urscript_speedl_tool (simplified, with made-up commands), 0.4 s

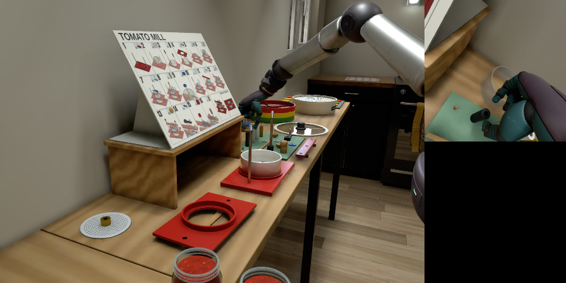R 136 303 1230, -1 100 -1, -88 0 48, 22, tips 15 21 124, 15 73 126, 7 44 74, -10 40 66, -22 39 60. Base. Camera 395, 0 29 96, 100 0 0

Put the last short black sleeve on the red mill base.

speedl(in_tool([-0.001, -0.002, -0.001, 0.00, -0.01, 0.00]), a=5)
rq_move(195)
set_thumb([0.000, 0.000, 0.000])
set_index([0.000, 0.000, 0.000])
set_middle([0.000, 0.000, 0.000])
set_ring([0.000, 0.000, 0.000])
set_little([0.000, 0.000, 0.000])
set_base([0.000, 0.000, 0.000])
